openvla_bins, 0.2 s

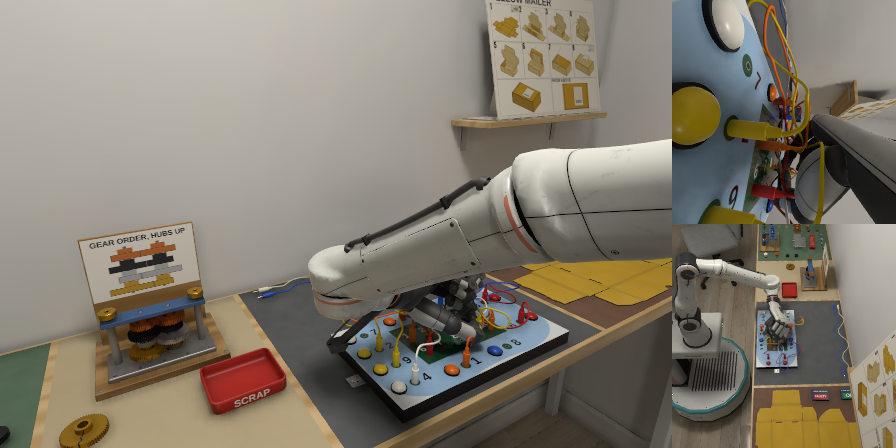R 241 170 672, 84 54 8, 19 -43 88, 0, tips 23 54 154, 26 79 156, 9 63 96, -14 59 85, -30 57 77. Base. Camera 419, -3 -95 -31

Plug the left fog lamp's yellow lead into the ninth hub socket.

130 124 126 128 128 128 10 128 126 129 128 132 128 127 128 132 128 127 129 128 127 129 128 128 128
